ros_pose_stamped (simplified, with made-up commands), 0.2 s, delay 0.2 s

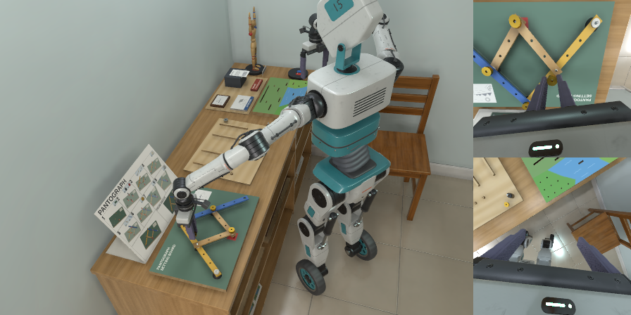R 417 -143 331, 0 0 -100, 0 -100 0, 128. L 50 777 103, 0 -1 -100, -75 66 0, 23. Base. Camera -918 1071 1344, 66 -36 -66, -53 -84 -8
right_pose: {position: {x: 0.4172, y: -0.1433, z: 0.3315}, orientation: {x: -1.000, y: 0.000, z: 0.000, w: 0.000}}
right_gripper: {position: 0.1280}
left_pose: {position: {x: 0.0503, y: 0.7767, z: 0.1025}, orientation: {x: 0.410, y: -0.912, z: 0.003, w: 0.002}}
left_gripper: {position: 0.0234}
base: {forward: 0.0000, left: 0.0000, turn_left: 0.000}

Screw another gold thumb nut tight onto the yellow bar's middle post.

right_pose: {position: {x: 0.4173, y: -0.1434, z: 0.3314}, orientation: {x: -1.000, y: 0.000, z: 0.000, w: 0.000}}
left_pose: {position: {x: 0.0428, y: 0.7855, z: 0.0904}, orientation: {x: 0.450, y: -0.893, z: -0.002, w: 0.003}}
left_gripper: {position: 0.0175}
